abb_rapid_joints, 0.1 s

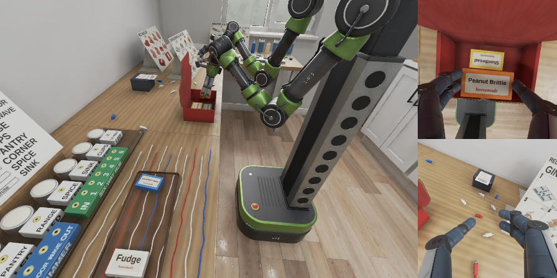R joints 38 11 123 59 -115 42, 554 -385 195, 85 3 -53, 26 -90 36, 40, tips 0 -29 146, 12 28 147, -12 28 146. L joints -32 16 115 26 -95 127, 501 -75 118, 27 0 -96, -1 -100 0, 84, tips 0 51 145, 12 -50 146, -12 -50 146. Torso joints 550. Base. Camera 436 817 506, 3 -79 -62, -100 -7 4
T_ROB_R: MoveAbsJ [37.7,10.8,123.1,58.6,-115.4,42.0], vmax, fine, tool0;
T_ROB_R: g_MoveTo 40.0;
T_ROB_R: Set_thumb [0.0,-29.3,145.8];
T_ROB_R: Set_index [11.5,27.9,146.8];
T_ROB_R: Set_middle [-11.5,27.7,146.4];
T_ROB_L: MoveAbsJ [-32.0,15.7,114.7,26.0,-94.9,126.6], vmax, fine, tool0;
T_ROB_L: g_MoveTo 84.3;
T_ROB_L: Set_thumb [0.0,51.1,145.0];
T_ROB_L: Set_index [11.5,-50.2,146.3];
T_ROB_L: Set_middle [-11.5,-50.3,146.4];
Set_torso [549.6];
Set_base [0.0,0.0,0.0];

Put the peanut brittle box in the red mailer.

T_ROB_R: MoveAbsJ [37.7,10.8,123.1,58.5,-115.4,42.0], vmax, fine, tool0;
T_ROB_R: g_MoveTo 40.4;
T_ROB_R: Set_thumb [0.0,-29.3,145.9];
T_ROB_R: Set_index [11.5,27.8,146.9];
T_ROB_R: Set_middle [-11.5,27.6,146.1];
T_ROB_L: MoveAbsJ [-30.8,15.2,109.4,25.1,-87.9,120.9], vmax, fine, tool0;
T_ROB_L: g_MoveTo 69.7;
T_ROB_L: Set_thumb [0.0,32.9,144.3];
T_ROB_L: Set_index [11.5,-33.8,146.1];
T_ROB_L: Set_middle [-11.5,-34.4,146.3];
Set_base [0.2,0.0,0.0];
